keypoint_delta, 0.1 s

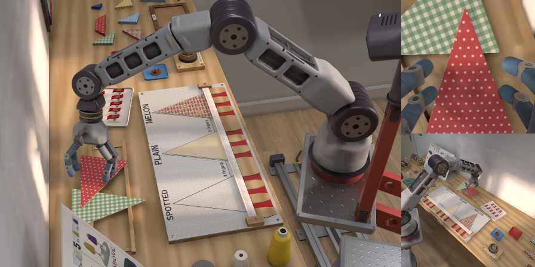R -286 1019 1009, -7 95 -32, -98 -1 18, 76, tips 18 -46 146, 18 46 147, -18 46 147, -18 -46 147. Base. Camera 1074, 0 66 75, 100 -1 0

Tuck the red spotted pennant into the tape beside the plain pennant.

R501500501495500500504500498t500500500i500499500m500500500r500500500
